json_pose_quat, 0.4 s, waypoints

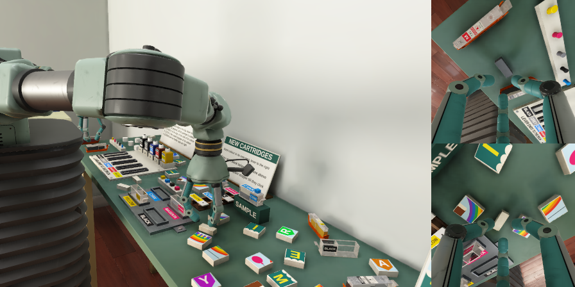R 424 -379 43, 0 -5 -100, -92 -40 2, 33, tips 0 -24 146, 21 12 146, -21 12 146. L 348 414 49, 0 -9 -100, 100 0 0, 32, tips 0 24 146, 21 -12 146, -21 -12 146. Base. Camera 64 -918 390, 55 79 -26, 83 -56 5
{"right": {"position": [0.424, -0.379, 0.043], "rotation": [0.021, 0.836, -0.548, 0.012], "gripper": 0.033, "thumb": [0.000, -0.024, 0.146], "index": [0.021, 0.012, 0.146], "middle": [-0.021, 0.012, 0.146]}, "left": {"position": [0.348, 0.414, 0.049], "rotation": [0.031, 0.706, 0.706, -0.033], "gripper": 0.032, "thumb": [0.000, 0.024, 0.146], "index": [0.021, -0.012, 0.146], "middle": [-0.021, -0.012, 0.146]}, "base": [0.000, 0.000, 0.000]}

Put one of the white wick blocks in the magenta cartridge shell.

{"right": {"position": [0.424, -0.380, 0.016], "rotation": [0.023, 0.832, -0.554, 0.011], "thumb": [0.000, -0.025, 0.147], "middle": [-0.022, 0.013, 0.146]}, "left": {"gripper": 0.033, "index": [0.021, -0.012, 0.147], "middle": [-0.021, -0.012, 0.147]}}
